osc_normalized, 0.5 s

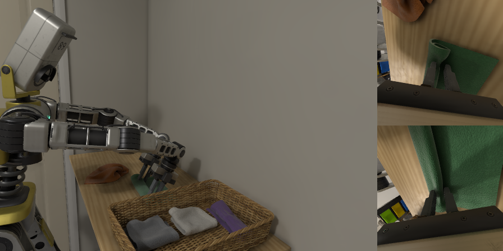R 477 -101 27, -49 -2 -87, 87 4 -49, 19. L 479 68 29, -49 -3 -87, 87 5 -49, 19. Base. Camera 181 -1028 532, 43 88 -21, 90 -43 4

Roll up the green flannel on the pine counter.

[0.018, 0.005, 0.024, 0.007, -0.135, 0.002, 0.64, 0.013, -0.003, 0.026, 0.008, -0.135, -0.001, 0.63, 0.000, 0.000, 0.000]
